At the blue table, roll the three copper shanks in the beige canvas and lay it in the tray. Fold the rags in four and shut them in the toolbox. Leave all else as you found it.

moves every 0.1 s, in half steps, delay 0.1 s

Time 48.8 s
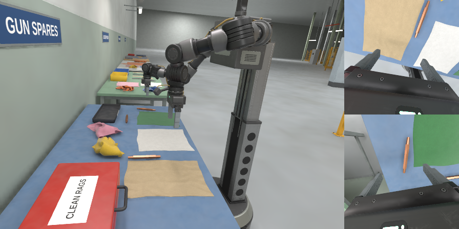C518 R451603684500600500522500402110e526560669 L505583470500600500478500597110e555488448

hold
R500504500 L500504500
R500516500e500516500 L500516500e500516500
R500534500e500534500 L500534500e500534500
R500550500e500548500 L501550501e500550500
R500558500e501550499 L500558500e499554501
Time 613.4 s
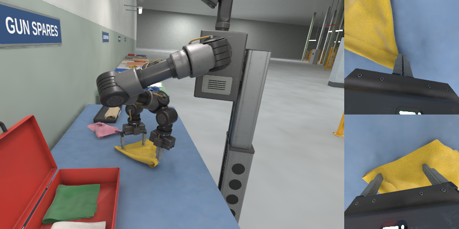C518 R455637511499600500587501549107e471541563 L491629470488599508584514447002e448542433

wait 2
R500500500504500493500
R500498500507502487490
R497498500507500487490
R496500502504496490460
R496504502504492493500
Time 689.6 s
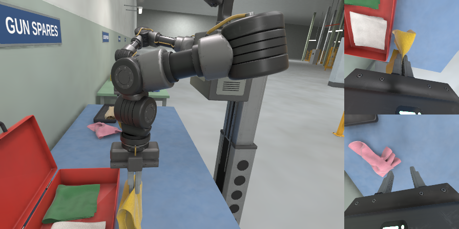C518 R431596557500600500598500521045e451493603 L480591364500600500599500517004e533499347

hold
hold
hold
hold
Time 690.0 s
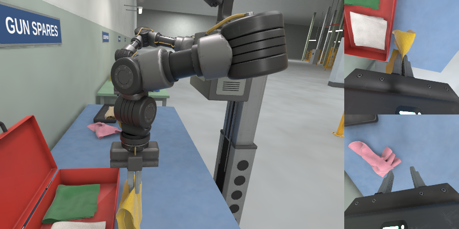C518 R431596557500600500598500521045e451493603 L480591364500600499599500517004e533499347

hold
hold
hold
hold
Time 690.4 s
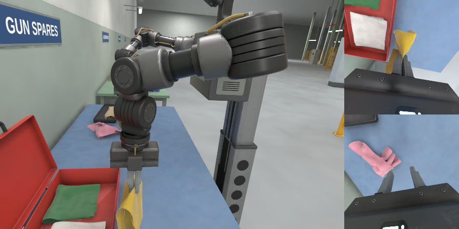C518 R431596557500600500598500521045e451493603 L480591364500600499599500517004e533499347

hold
hold
hold
hold
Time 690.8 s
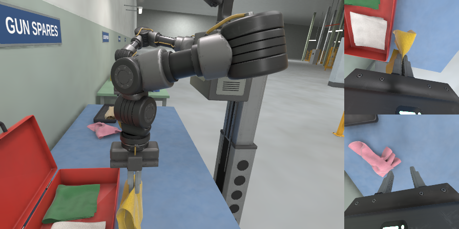C518 R431596557500600500598500521045e451493603 L480591364500600499599500517004e533499347

hold
hold
hold
hold
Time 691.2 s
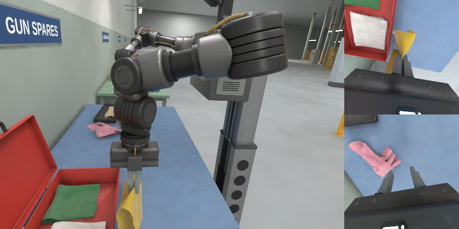C518 R431596557500600500598500521045e451493603 L480591364500600499599500517004e533499347

hold
hold
L494510503500500508500
L486520503499498516500
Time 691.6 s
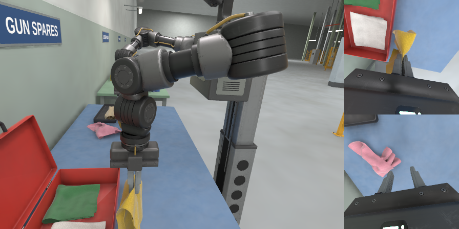C518 R431596557500600500598500521045e451493603 L480592364499600500599501517004e533499346

L476530502498498520500
L467534499496500518500
L457534495497500514500e487522502
L447532491499500513500
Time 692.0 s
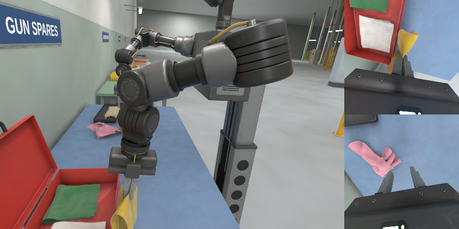C518 R432596557500600500598500521045e451493603 L473599364486599498597514518004e534503346

L443530490499500510500
L442528489499500510500
L445530491497500509500
L447530491499500507500
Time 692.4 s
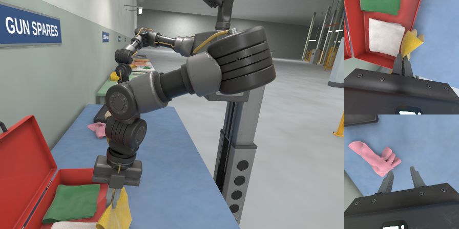C518 R431596557500600500598500521045e451493603 L462605362481598497596520517004e527506348

L450532491499500507500
L449532490499500507500
L450534491499500507500
L450534491
